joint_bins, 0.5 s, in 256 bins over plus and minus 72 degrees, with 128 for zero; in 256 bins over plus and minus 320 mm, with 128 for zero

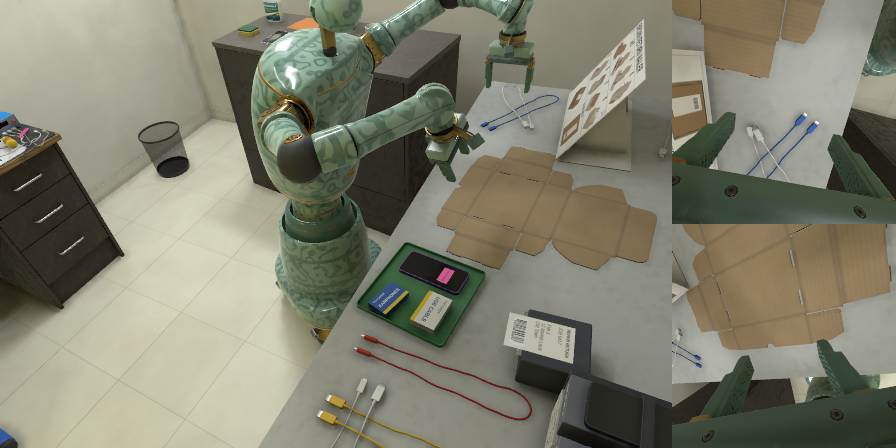R joints 130 49 -100 105 -90 82 39, 545 -155 180, 17 40 -90, -9 -90 -42, 69. L joints 141 44 -115 92 147 -108 -19, 560 264 184, 4 0 -100, -99 10 -4, 100. Torso joints 191. Base. Camera 782 -1042 814, -42 62 -66, 87 48 -11

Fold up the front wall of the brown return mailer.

108 93 127 90 126 114 126 0 116 100 130 130 116 151 146 232 128 128 128 128
